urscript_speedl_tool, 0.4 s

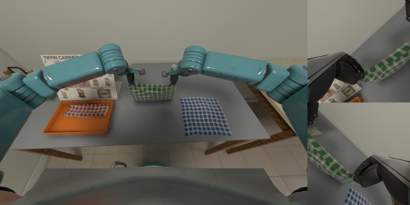R 104 385 397, 0 100 0, -3 0 100, 0, tips 16 43 122, 21 57 125, 5 57 124. L -117 376 392, 0 100 1, 8 1 -100, 0, tips 18 -44 122, 23 -58 125, 5 -50 122. Base. Head 0 55. Camera 610, 0 82 57, 100 0 0

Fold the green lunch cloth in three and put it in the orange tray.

speedl(in_tool([0.001, -0.038, -0.094, -0.25, 0.00, 0.02]), a=5) # right
rq_move(255) # right
set_thumb([0.000, 0.000, 0.000]) # right
set_index([0.000, 0.000, 0.000]) # right
set_middle([0.000, 0.000, 0.000]) # right
speedl(in_tool([-0.001, 0.033, -0.092, 0.26, 0.00, 0.07]), a=5) # left
rq_move(255) # left
set_thumb([0.000, 0.000, 0.000]) # left
set_index([0.000, 0.000, 0.000]) # left
set_middle([0.000, 0.000, 0.000]) # left
set_base([0.000, 0.000, 0.000])
set_head([0.00, 0.00])
